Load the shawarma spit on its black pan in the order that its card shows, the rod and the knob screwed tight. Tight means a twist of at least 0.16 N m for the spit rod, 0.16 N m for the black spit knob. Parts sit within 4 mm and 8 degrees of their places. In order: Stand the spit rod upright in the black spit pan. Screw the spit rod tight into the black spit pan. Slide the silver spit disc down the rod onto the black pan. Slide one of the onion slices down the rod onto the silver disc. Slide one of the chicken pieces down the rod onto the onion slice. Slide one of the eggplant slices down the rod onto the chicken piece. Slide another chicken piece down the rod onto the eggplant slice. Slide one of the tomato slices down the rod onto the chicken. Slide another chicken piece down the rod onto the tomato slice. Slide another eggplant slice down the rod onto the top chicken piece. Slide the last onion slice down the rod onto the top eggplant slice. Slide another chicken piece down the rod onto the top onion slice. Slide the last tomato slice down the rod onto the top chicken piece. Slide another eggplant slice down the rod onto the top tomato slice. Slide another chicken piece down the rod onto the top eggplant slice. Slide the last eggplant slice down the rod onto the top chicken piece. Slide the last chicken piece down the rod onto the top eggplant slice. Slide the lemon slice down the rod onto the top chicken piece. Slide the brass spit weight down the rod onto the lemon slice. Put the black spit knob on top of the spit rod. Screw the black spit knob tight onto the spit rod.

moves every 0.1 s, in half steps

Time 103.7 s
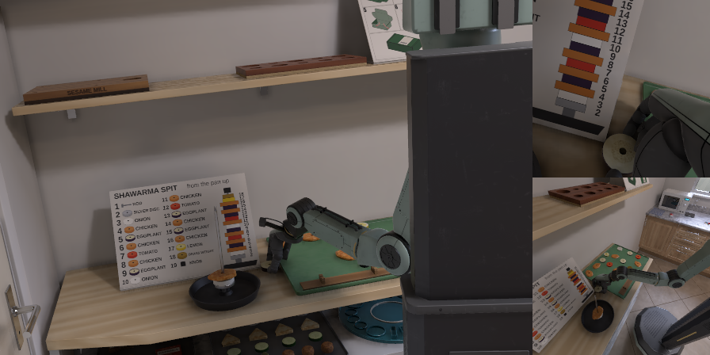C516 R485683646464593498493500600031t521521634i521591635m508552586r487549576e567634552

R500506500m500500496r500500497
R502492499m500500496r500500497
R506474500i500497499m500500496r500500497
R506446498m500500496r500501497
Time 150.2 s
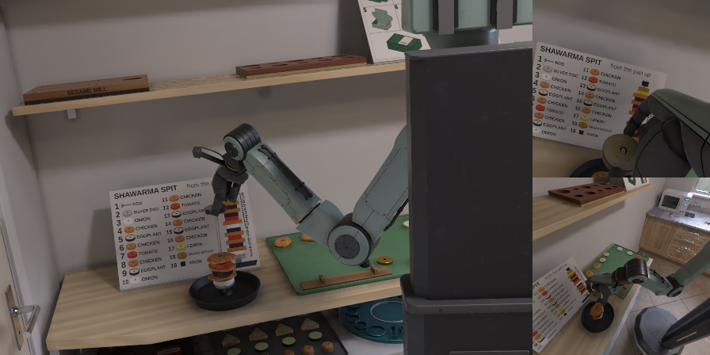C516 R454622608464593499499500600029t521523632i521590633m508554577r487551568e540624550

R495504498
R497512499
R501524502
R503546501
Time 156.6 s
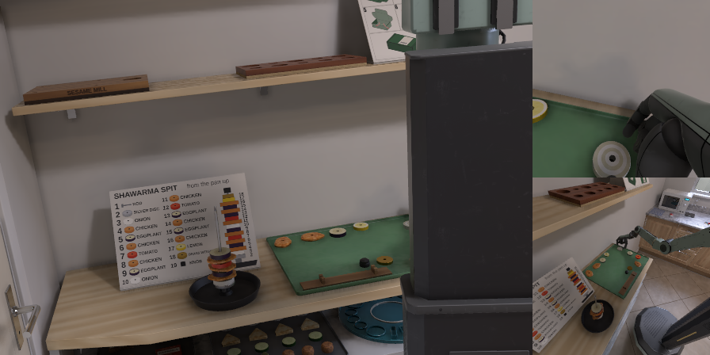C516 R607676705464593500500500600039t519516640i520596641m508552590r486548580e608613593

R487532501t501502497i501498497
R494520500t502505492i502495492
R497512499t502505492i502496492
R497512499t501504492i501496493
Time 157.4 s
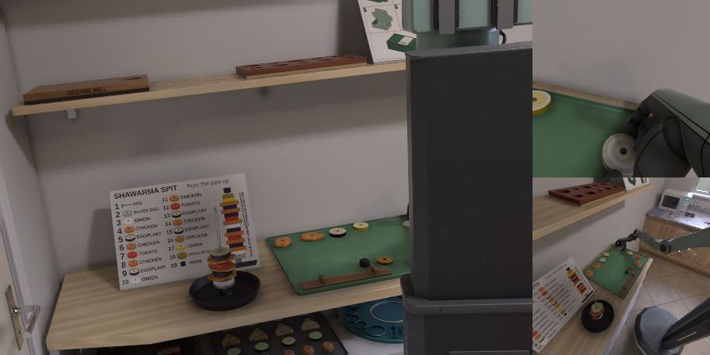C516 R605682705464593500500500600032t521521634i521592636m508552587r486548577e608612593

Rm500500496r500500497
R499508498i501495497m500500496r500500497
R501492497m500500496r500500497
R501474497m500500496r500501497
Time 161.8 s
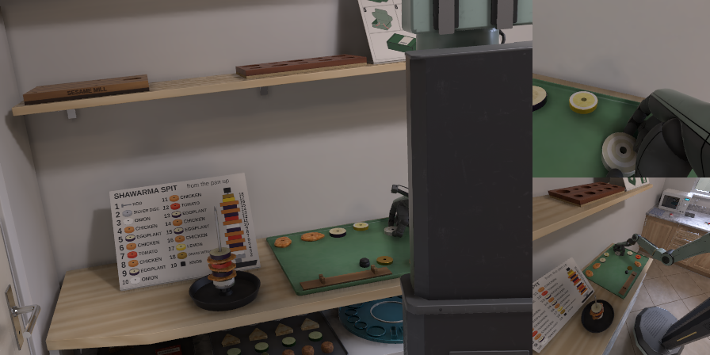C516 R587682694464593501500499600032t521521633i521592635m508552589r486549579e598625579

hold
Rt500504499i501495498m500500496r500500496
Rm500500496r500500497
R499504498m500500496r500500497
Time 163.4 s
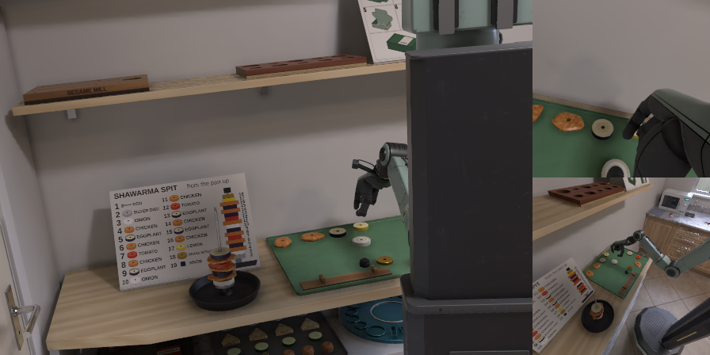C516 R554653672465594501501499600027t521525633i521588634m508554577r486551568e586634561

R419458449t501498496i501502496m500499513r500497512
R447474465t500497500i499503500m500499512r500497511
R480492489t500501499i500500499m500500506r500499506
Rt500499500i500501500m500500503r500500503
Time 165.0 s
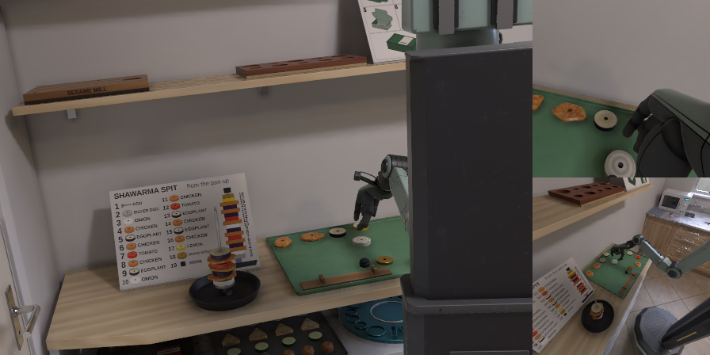C516 R558664674464593501500499600038t519517640i520596641m508552589r487549580e588634560

R537526522
R522514512
R510506504
hold
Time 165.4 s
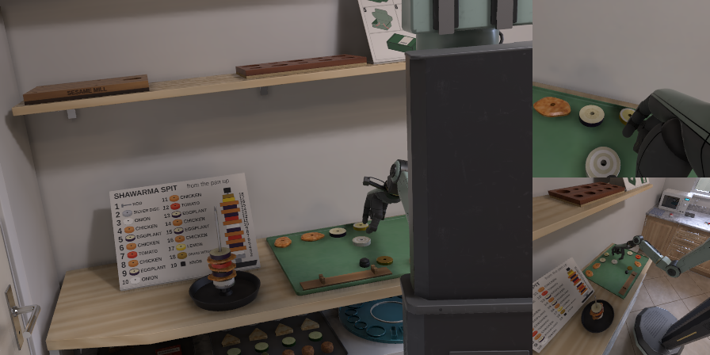C516 R564668677464593503500497600038t519517639i520596641m508552589r487549580e589634561

hold
R498502501
R494514500501500502500
R490528502
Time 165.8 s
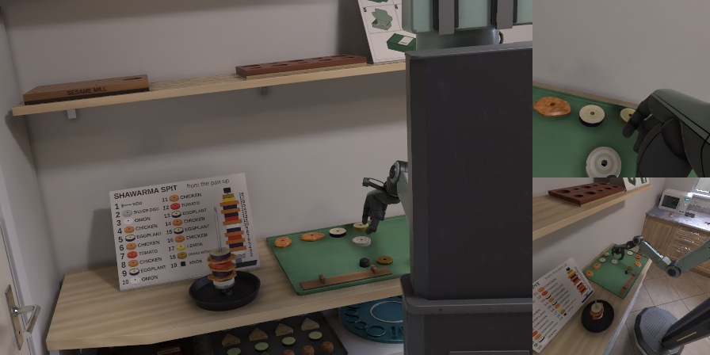C516 R563669677464593503501497600038t519517639i520596641m508552589r487549580e589634561

R486540502
R481546501
R483542501
R487532501t501502496i500499497
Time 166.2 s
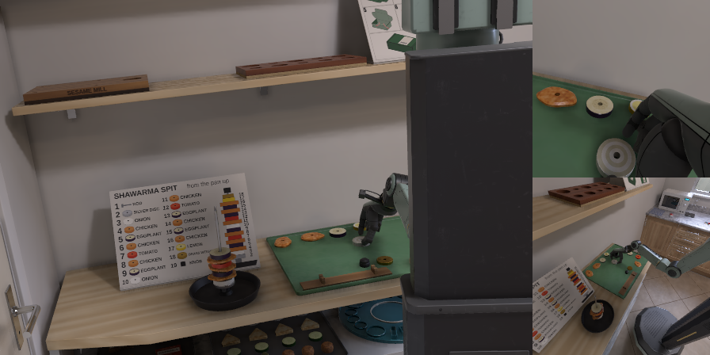C516 R560679678464593503500497600039t519517639i520596641m508552589r487549580e588634560

R492520501t502505491i501495492
R496514500t502505491i502496492
R498512501t501504493i501496492
R498510501t500501502i500499502r500500499
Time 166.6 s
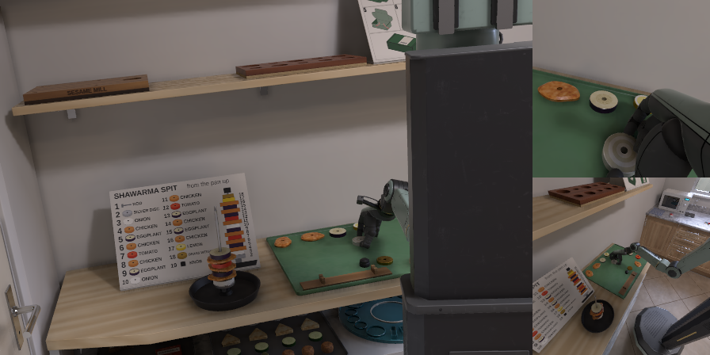C516 R558682678464593503501497600032t522521630i521593633m508552589r487549580e588634560

Rt499502504i500496504m500500496r500500496
Ri500496504
Rt500504499i501494498r500500496
Rm501500496r500500497
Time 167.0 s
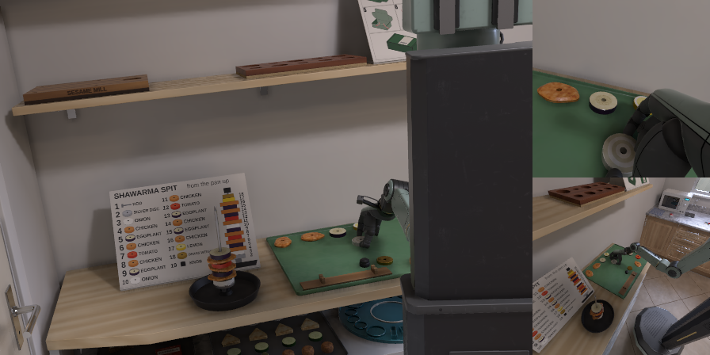C516 R558682678464593503501497600032t521522633i521593636m508553586r487549576e588634560

R499506498r500500497
R501492497m500500496r500500497
R503472497m500500496r500500497
R494444492r500501497
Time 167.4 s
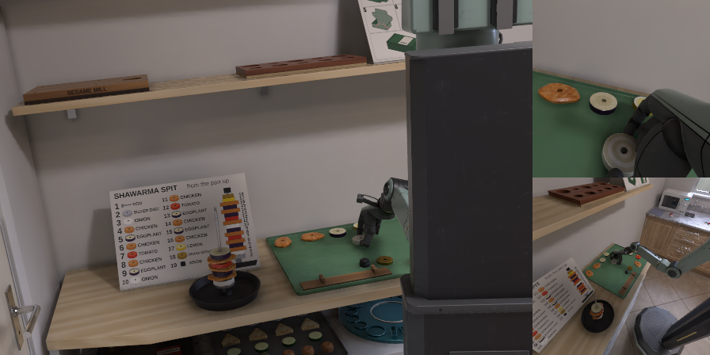C516 R558680678464593503501497600031t521522632i521592634m508553581r487549572e588634560

R482426482m500500497
R456426466
R432434454t500504500m500501498r499501498
R421442450
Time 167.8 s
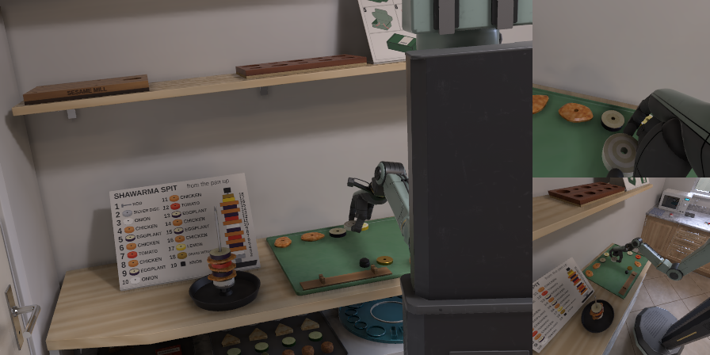C516 R550664671464593504501496600032t521521632i521591634m508553578r487550570e585635556

R419444449
R419442449498498501500
R420442446
R420444446
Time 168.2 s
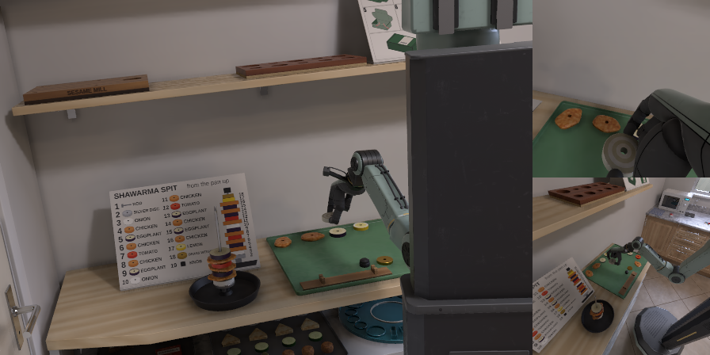C516 R532652659464593504501496600032t521521632i521591634m508554577r486551568e581636552

R419444449
R419442449
R419442449
R419444449
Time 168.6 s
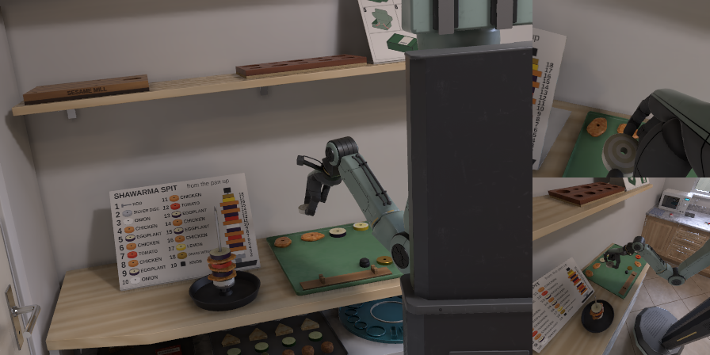C516 R517641649464593504501497600032t521521632i521591634m508554577r486551568e574635553

R420442446
R420442446
R419442449
R420444448
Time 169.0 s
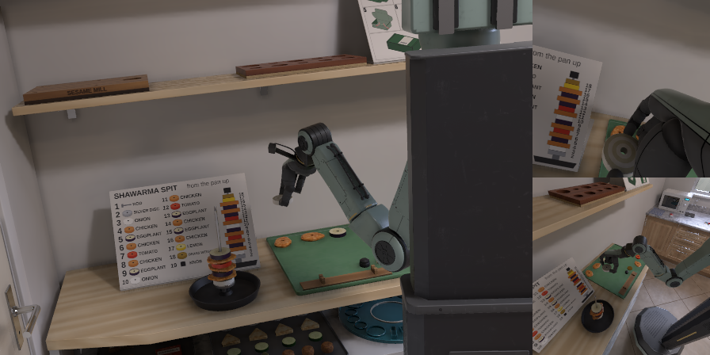C516 R497627636464593504501497600032t521521632i521591634m508554577r486551568e564632555

R420446448
R418452447
R415460444
R412470443
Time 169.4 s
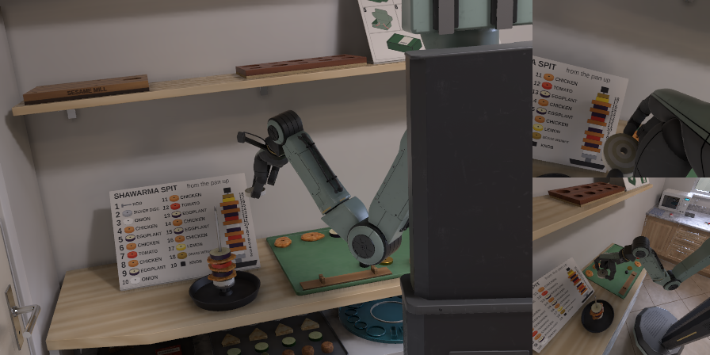C516 R478616624464593503501497600032t521521632i521591634m508554577r486551568e550627556

R411482441
R414496442498498501500
R420504446
R443504461
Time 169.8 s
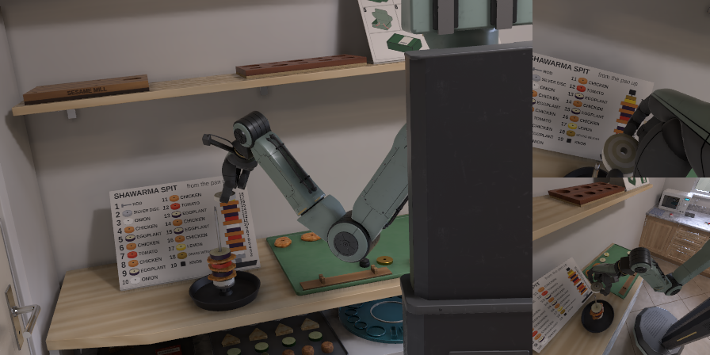C516 R459614611464593502500498600032t521521632i521591634m508554577r486551568e539623552

R464502476
R485502489
hold
hold
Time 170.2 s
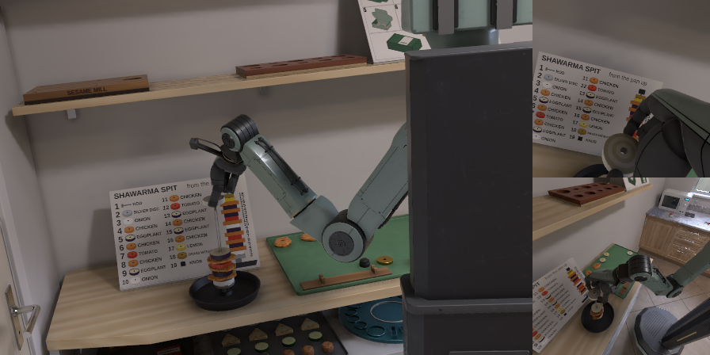C516 R454615608464593502500498600032t521521632i521591634m508554577r486551568e536622550

hold
hold
R499510503
R499520503
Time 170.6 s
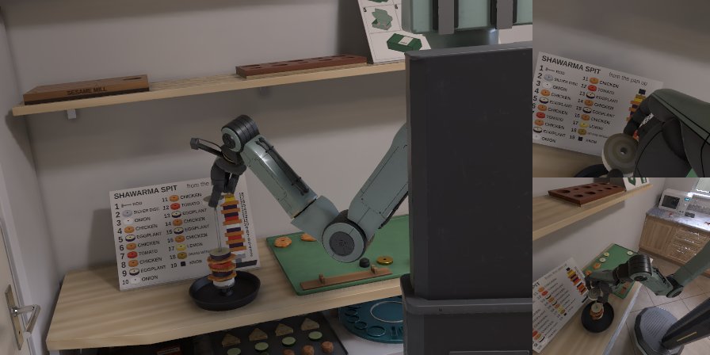C516 R454616608464593502500498600032t521521632i521591634m508554577r486551568e537622550

R501526502502500499500
R500526500
R499516503
R502506504
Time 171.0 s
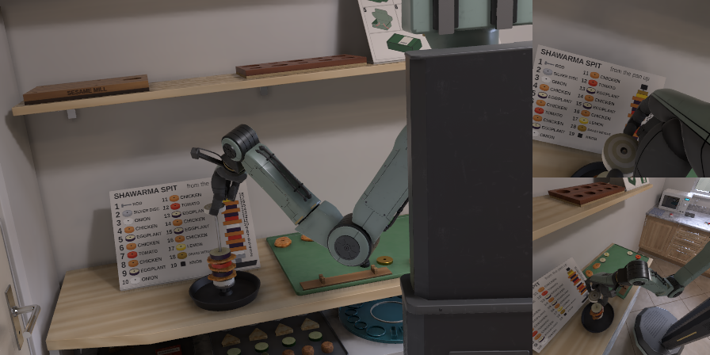C516 R454621608464593503500497600032t521521632i521591634m508554577r486551568e539624549

R502502499
R502502495
R500500496
R495502498
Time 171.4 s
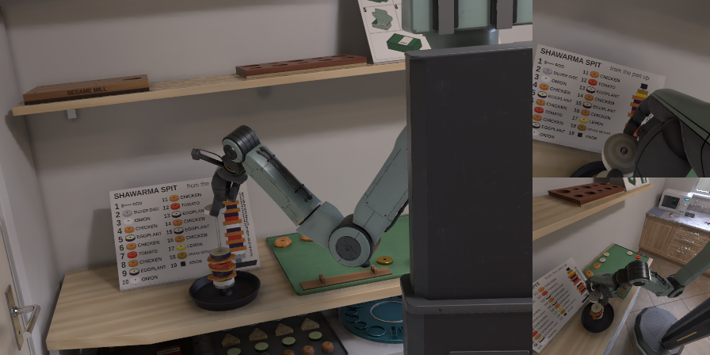C516 R454621608464593503500497600032t521521632i521591634m508554577r486551568e540624548

R496516502
R501532502
R503560501
R502582499
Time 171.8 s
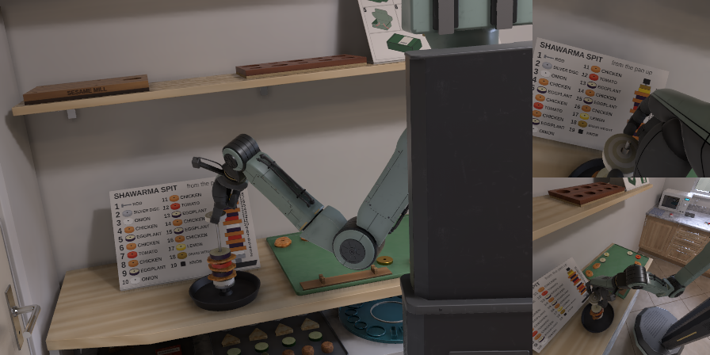C516 R454629608464593503500497600032t521521632i521591634m508554577r486551568e543627547

R502594499
R500590500
R500568500t502504499i500496499r500501500
R500542500t501503499i500497499
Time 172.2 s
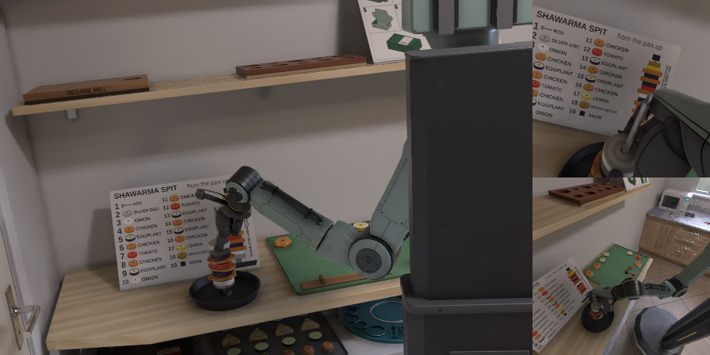C516 R454648608464593503500497600032t521521632i521591634m508554577r486551568e550631544

Rt500501500i500499500r501500500
R500500500t499500501i500500501r500499500
R500494500t499499502i500501502
R500494500t498500502i500501503
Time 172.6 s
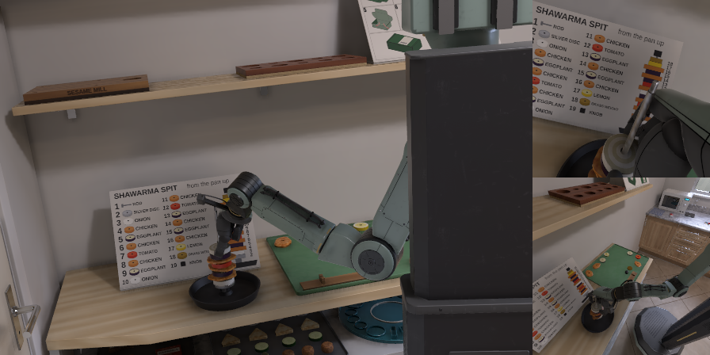C516 R454649608464593503500497600034t521520633i521593635m508554577r486550568e551631543

Rt498499503i500501503
Rt498497507i499502506
Ri499503507
Rt500496505i499502504m500499503r500499503
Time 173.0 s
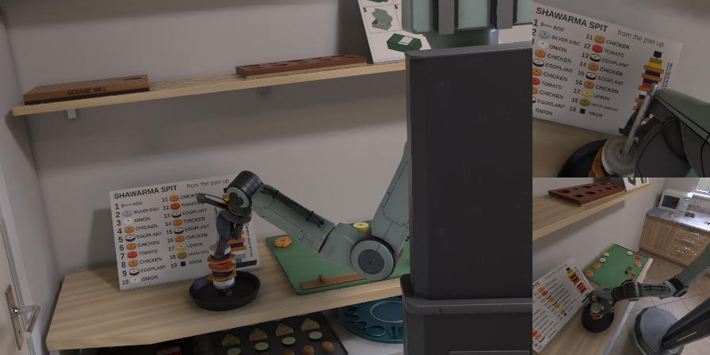C516 R454649608464593503500497600039t518517640i520596642m508554577r486550568e551631543

R503498501i500501501m500499507r500499506
R515496500498500501500m500500507r501498507
R532496500i500501500m500500507r500499507
R562494503498498501500t501500500m500500506r500500505
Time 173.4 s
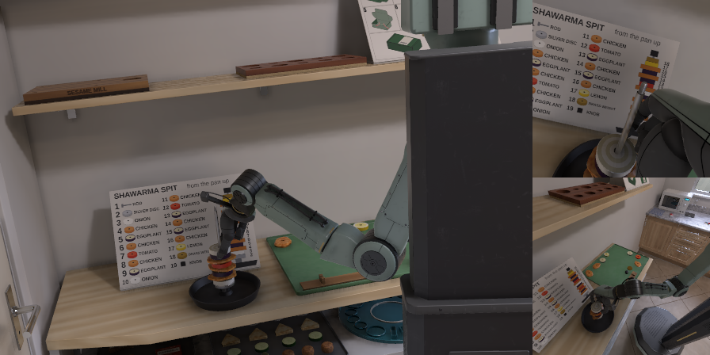C516 R457648608464593502500498600041t519515642i520597643m508553585r487548576e553632543

R587496508496494500500i500500499r500500504
R601502515497490499500
R603508520499486498500m500500501
R605512524500482500500
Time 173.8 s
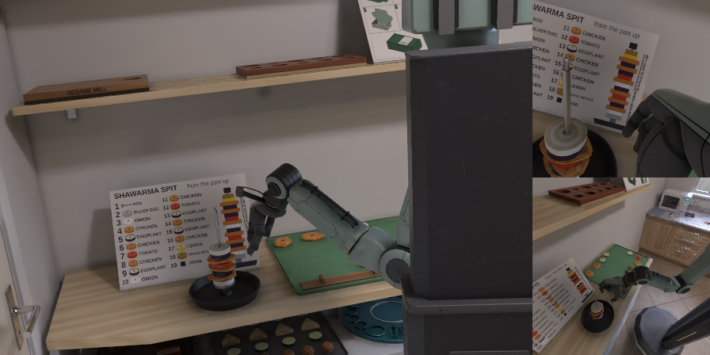C516 R479649611464593498492499600041t520515642i520597642m508553589r487548579e569637540

R603514525500482500500
R603516525500482500500
R603516525500482500500
R601514526502482499500
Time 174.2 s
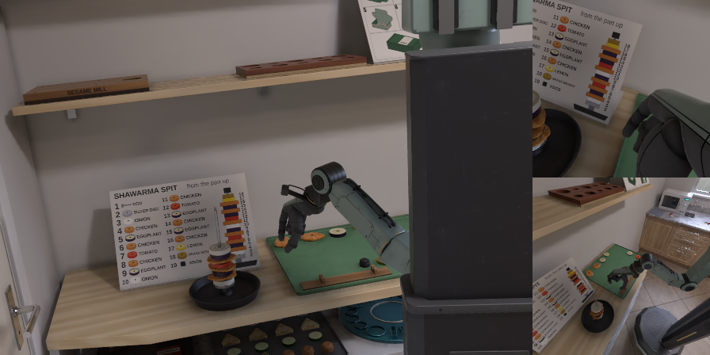C516 R502652617464593493478499597041t520515642i520597642m508553589r487548580e583639534

R597514525502482499500
R596514523499484498500
R593514522499484498500
R594514524502484499500
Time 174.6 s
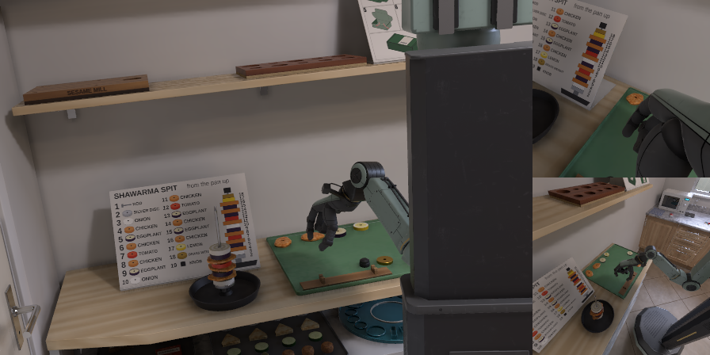C516 R523655622465593488465499593041t520515642i520597642m508553589r487548580e588640530

R597516525502484499500
R600516524499482498500
R601514526499482498500
R602514527501482497500
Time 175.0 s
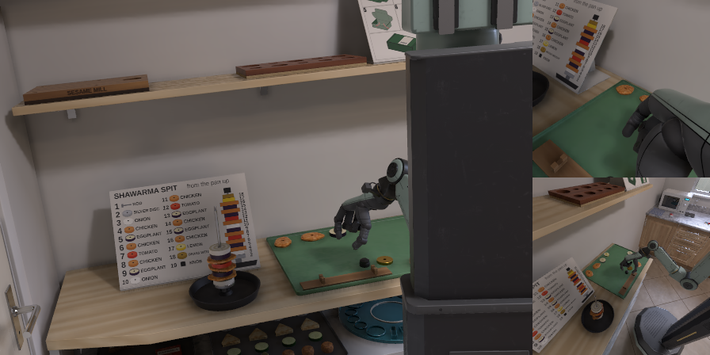C516 R546658627467593485452497588041t520515642i520597642m508553589r487548580e589640532

R603516525501482497500
R603516525499482498500
R603514525499480498500
R601514526499480498500
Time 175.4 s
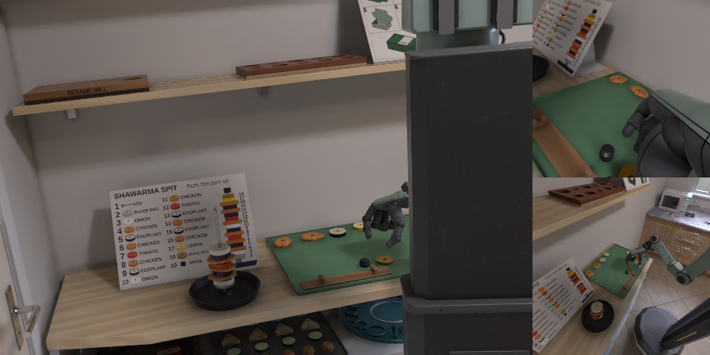C516 R569661632469593481440496580041t520515642i520597642m508553589r487548580e593639543

R602516527499482498500
R599518526499482498500
R593522522499482498500
R574520517499486498500
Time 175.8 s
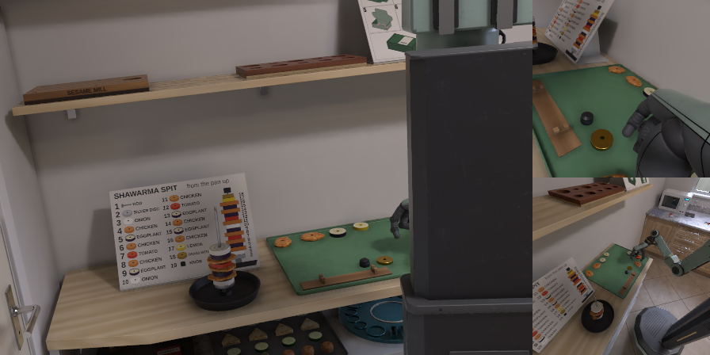C516 R591666638472593477429496571041t520515642i520597642m508553589r487548580e601635556

R548516513499490498500
R523510508
R507504501
R500500500501500497500
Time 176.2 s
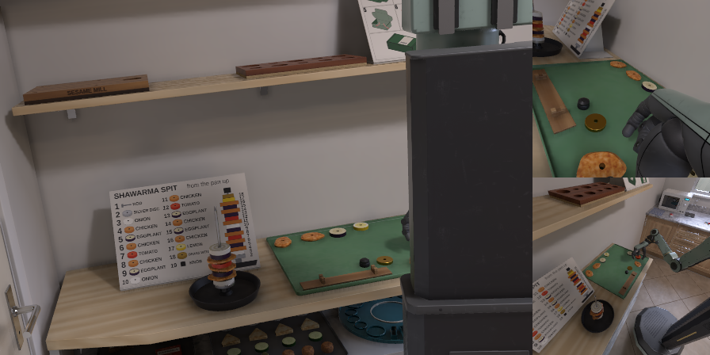C516 R598668640473593475426496567041t520515642i520597642m508553589r487548580e605633560

hold
R500500500
R497510499
R493522494
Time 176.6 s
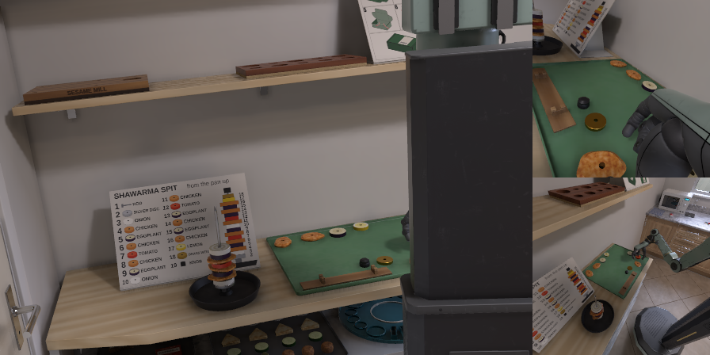C516 R598669640474593476426497567041t520515642i520597642m508553589r487548580e604633559

R490534491
R487544488
R487544488
R489536489t500500499i500500499
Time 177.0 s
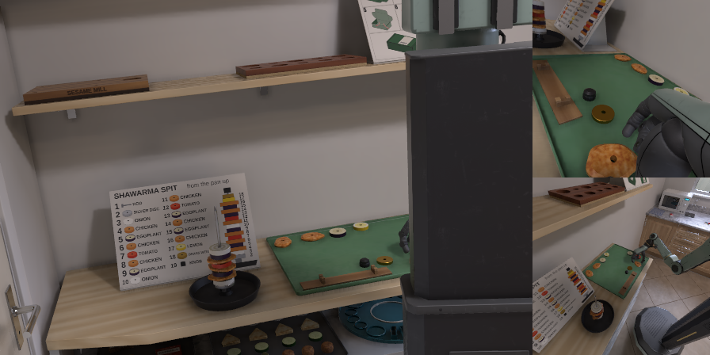C516 R595678637474593475426497567041t520515642i520597642m508553589r487548580e602635556

R493524494t501504494i501496494
R497516497t501505492i501495492
R495516498500500500500t500505492i501495492
R495514498t500503496i500499500
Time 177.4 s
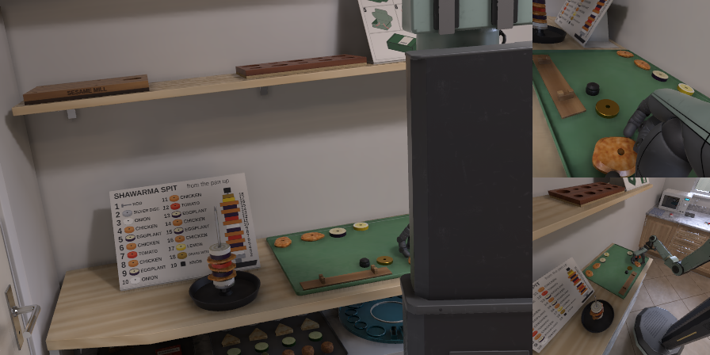C516 R594681636474593475426497567034t522519634i521593635m508553589r487548580e601635555

Rt499502503i500498503m500500499r500500499
R499506498t498502504i500496502m500500496r500500496
Ri500495500
Rt498503500i501494497m500500496r500500496
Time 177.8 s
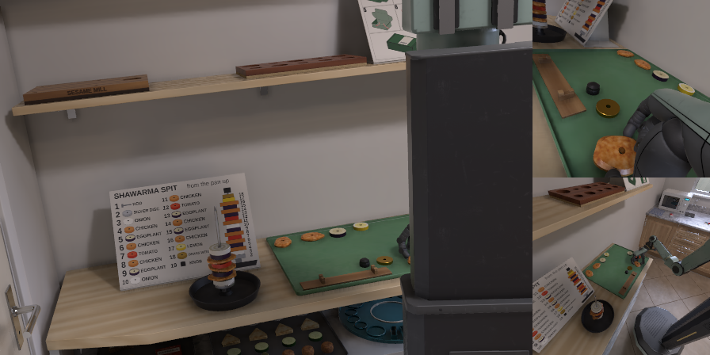C516 R594681636474593475426497567032t522521635i520593637m508553586r487548576e601635555

Rm500500496r500500497
R500502500m500500496r500500497
R500486500m500500496r500501497
R494462502501502502500m500500496r500501497
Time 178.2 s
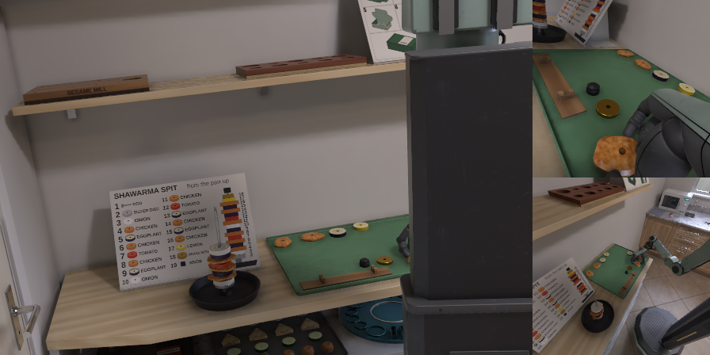C516 R594680636474593475426498567033t520520635i521591635m508553581r487549573e601635555

R486436502500504500500
R462430496500508500500t501504499m500501497r500501497
R435438488501512502500
R417448482501514502500
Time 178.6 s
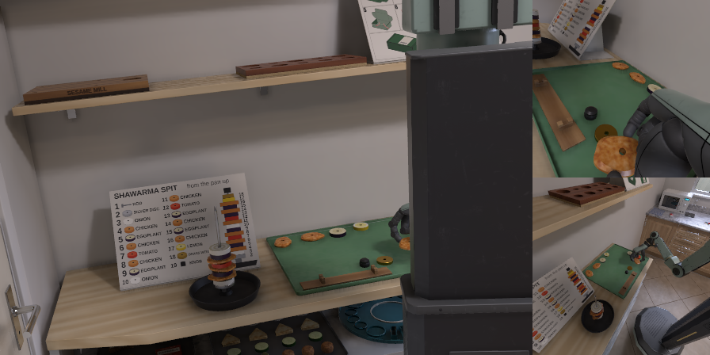C516 R588668636473594477429497571033t520520635i521591635m508553578r487550570e598636551

R410452481498514501500r500501499
R407452480498516501500
R410452481501516502500
R410454481501516502500
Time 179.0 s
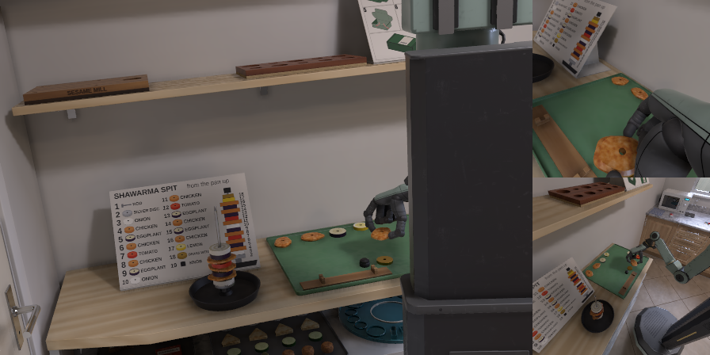C516 R565656631471594481439498580033t521520635i521591635m508554577r487551568e592639543

R409454479499516503500
R410454481499514503500
R410452481501514502500
R410452481501516502500
